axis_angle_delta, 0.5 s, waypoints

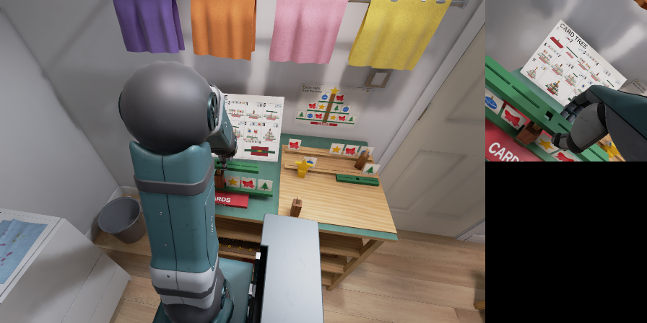R 111 -451 1037, 5 2 -100, 1 -100 -2, 29, tips 14 24 124, 21 68 125, 4 69 125. Base. Head -80 47. Camera -46 94 1650, 12 -67 -73, -98 -17 0

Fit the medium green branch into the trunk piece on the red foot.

position: 0.0 0.0 -0.6; rotation: -0.47 -0.81 -0.36 0.1; gripper: 1.4; thumb: 0.3 1.9 -0.5; index: 0.0 -1.2 -0.3; middle: 0.0 -0.5 -0.1
base: 0.0 0.0 -0.1
